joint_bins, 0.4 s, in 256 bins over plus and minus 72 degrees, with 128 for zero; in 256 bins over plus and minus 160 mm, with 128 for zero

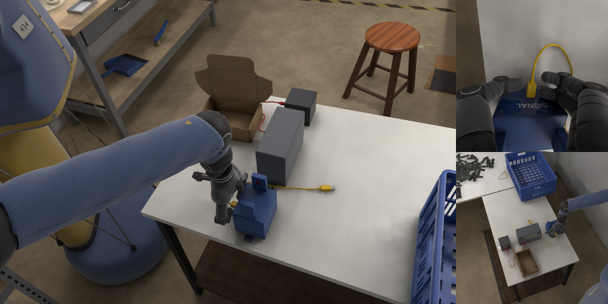R joints 93 68 -115 113 -62 -4 70, 629 -435 39, 5 13 -99, 46 88 14, 29, tips 0 -26 158, 15 25 160, -15 25 160. Torso joints 700. Base. Camera 661 -994 894, -2 66 -75, 99 -11 -12

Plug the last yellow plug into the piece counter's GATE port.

128 128 128 128 128 128 128 47 128 128 128 128 127 128 128 128 128 128 128 128 128
